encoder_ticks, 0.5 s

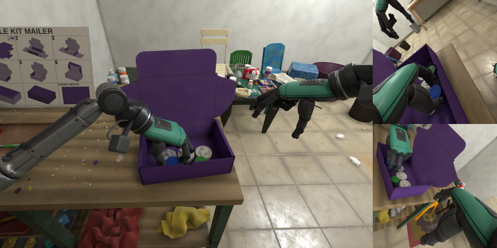R joints 48 57 -13 111 85 -79 -16, 534 -240 927, 8 12 -99, 67 73 14, 88, tips 15 -5 124, 24 98 126, 6 98 125, -10 40 66, -22 39 60. L joints 66 35 -50 107 79 -78 -23, 484 23 839, -1 0 -100, -16 99 0, 28, tips 15 -25 124, 23 -67 125, 6 -69 125, -10 -42 56, -22 -42 51. Torso joints 155. Base. Head -2 26. Camera 199 -2 1204, 77 -3 -64, -3 -100 1
2594,2693,1902,3306,3010,1154,1867,88,15,-5,124,24,98,126,6,98,125,-10,40,66,-22,39,60,2800,2449,1479,3270,2949,1160,1786,28,15,-25,124,23,-67,125,6,-69,125,-10,-42,56,-22,-42,51,155,0,0,2048,2030,2340

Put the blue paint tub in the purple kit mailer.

2594,2693,1902,3305,3010,1154,1867,88,15,-5,125,24,98,126,6,98,125,-10,40,65,-21,39,59,2785,2452,1475,3269,2939,1174,1778,13,15,-29,124,23,-65,125,6,-67,124,-10,-43,56,-22,-42,51,156,0,0,2048,2030,2341
